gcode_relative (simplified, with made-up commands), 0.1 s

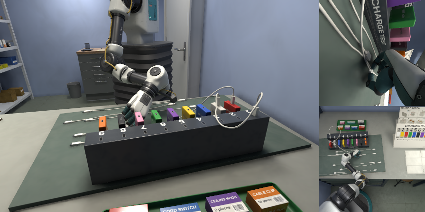R 297 -546 15, -55 -36 -76, 54 -84 0, 4, tips 18 33 106, 19 59 108, 7 43 65, -10 41 58, -21 40 53. Base. Camera 713 -992 347, -49 78 -39, 85 52 -2

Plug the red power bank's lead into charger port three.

G91 G1 X0.2 Y0.1 Z2.5 A0.0 B0.0 C0.0 S0.0
M100 (thumb) 0.2 1.0 -0.6
M100 (middle) 0.0 0.5 -1.6
M100 (little) -0.3 0.8 -0.9
